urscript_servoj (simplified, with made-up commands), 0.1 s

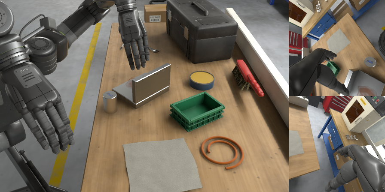R joints 136 14 -83 100 -90 97 -94, 435 30 1099, 0 0 -100, 100 0 0, 96, tips 15 -12 123, 21 106 124, 4 106 125, -13 107 122, -28 104 102. L joints 82 112 -32 121 120 -94 -18, 262 431 1047, -7 24 -97, -80 57 20, 96, tips 15 12 123, 21 -106 124, 4 -106 125, -13 -107 122, -28 -104 102. Torso joints 178. Camera 886 -175 1503, -56 59 -58, 73 68 0
right: servoj([2.3679, 0.2502, -1.4441, 1.7449, -1.5671, 1.6936, -1.6472])
right: rq_move(0)
right: set_thumb([0.015, -0.012, 0.123])
right: set_index([0.021, 0.106, 0.124])
right: set_middle([0.004, 0.106, 0.125])
right: set_ring([-0.013, 0.107, 0.122])
right: set_little([-0.028, 0.104, 0.102])
left: servoj([1.4327, 1.9500, -0.5510, 2.1182, 2.0944, -1.6412, -0.3137])
left: rq_move(0)
left: set_thumb([0.015, 0.012, 0.123])
left: set_index([0.021, -0.106, 0.124])
left: set_middle([0.004, -0.106, 0.125])
left: set_ring([-0.013, -0.107, 0.122])
left: set_little([-0.028, -0.104, 0.102])
set_torso([0.178])

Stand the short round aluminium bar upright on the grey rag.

right: servoj([2.3663, 0.2503, -1.4456, 1.7458, -1.5685, 1.6925, -1.6467])
left: servoj([1.6028, 2.0062, -0.7524, 2.1705, 2.1730, -1.6169, -0.4150])
